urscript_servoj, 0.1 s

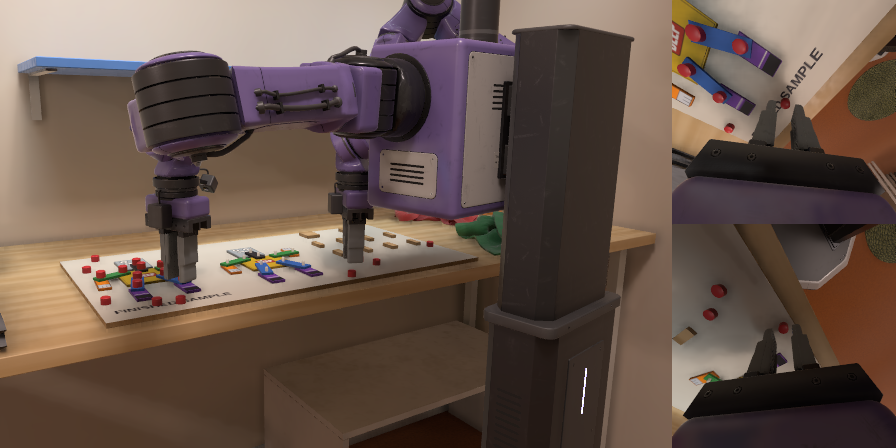R joints 134 -15 59 118 -45 -45 57, 245 77 52, 0 0 -100, -86 51 0, 24. L joints 95 106 73 136 50 98 -75, 318 389 59, 0 0 -100, -97 -25 0, 24. Torso joints 718. Base. Camera -518 834 321, 72 -67 -19, -68 -73 1
servoj([2.3387, -0.2692, 1.0305, 2.0610, -0.7881, -0.7825, 0.9909]) # right
rq_move(189) # right
servoj([1.6500, 1.8472, 1.2673, 2.3654, 0.8717, 1.7099, -1.3029]) # left
rq_move(190) # left
set_torso([0.718])
set_base([0.000, 0.000, 0.0000])

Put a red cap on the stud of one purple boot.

servoj([2.3098, -0.2619, 1.0287, 2.0586, -0.8255, -0.7943, 1.0189]) # right
servoj([1.6377, 1.8582, 1.2473, 2.3591, 0.8602, 1.6827, -1.3015]) # left
